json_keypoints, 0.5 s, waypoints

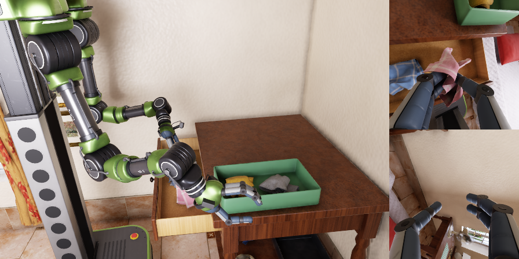R 583 -607 1011, 91 -27 -32, 34 2 94, 47, tips 0 -33 145, 12 31 147, -12 31 146. L 437 -27 867, 30 -37 -88, -34 -90 26, 0, tips 0 1 143, 12 -3 147, -12 -5 148. Base. Camera 369 -1182 1542, 12 89 -43, 99 -16 -5
{"right": {"points": [474.3, -574.3, 1049.5, 571.7, -607.8, 979.5, 594.4, -606.7, 1042.1], "thumb": [0.0, -32.6, 145.4], "index": [11.5, 31.1, 146.7], "middle": [-11.5, 31.2, 146.5]}, "left": {"points": [400.8, 17.2, 972.5, 433.3, -35.9, 869.5, 440.1, -17.9, 864.3], "thumb": [0.0, 0.8, 142.6], "index": [11.5, -3.4, 147.0], "middle": [-11.5, -4.5, 148.2]}, "base": [0.0, 0.0, 0.000]}

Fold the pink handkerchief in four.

{"right": {"points": [492.7, -527.2, 1032.5, 595.3, -544.5, 963.4, 615.7, -549.3, 1029.7], "thumb": [0.0, -33.6, 145.4], "index": [11.5, 32.2, 146.6], "middle": [-11.5, 32.3, 146.5]}, "left": {"points": [382.2, 19.0, 1025.4, 435.9, -35.3, 932.3, 446.1, -18.1, 930.3], "thumb": [0.0, -24.4, 125.3], "index": [11.5, 21.8, 131.2], "middle": [-11.5, 24.2, 130.9]}, "base": [0.4, 0.1, 0.000]}
